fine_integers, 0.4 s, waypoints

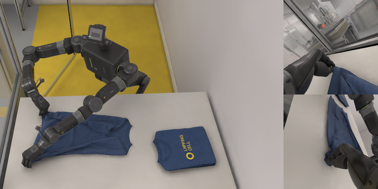R 524 -139 816, 15 -6 -99, -8 99 -7, 0, tips 13 51 123, 21 47 125, 2 47 125, -13 47 122, -28 48 109. L 854 61 838, 43 -9 -90, -88 19 -44, 0, tips 13 -39 125, 22 -51 126, 4 -51 126, -13 -48 122, -28 -50 109. Base. Camera 1249 968 2465, -57 -31 -76, -55 83 8
52436,-13919,81623,-1262,29888,-947,0,1272,5106,12282,2142,4731,12467,236,4657,12502,-1301,4728,12180,-2801,4847,10947,85356,6095,83797,-17692,21791,-5046,0,1336,-3923,12503,2181,-5109,12586,380,-5065,12599,-1265,-4812,12174,-2782,-4975,10936,0,0,0

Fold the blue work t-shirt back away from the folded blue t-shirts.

52470,-13979,81314,-1265,29897,-983,43,1900,7922,10664,1856,2901,11493,531,3722,11970,-1298,4794,12174,-2792,4843,10947,85387,6090,83795,-17694,21791,-5045,3978,1504,-1866,12478,2105,-7426,12584,371,-7322,12525,-1294,-7453,12200,-2782,-7498,10933,2,-1,-2
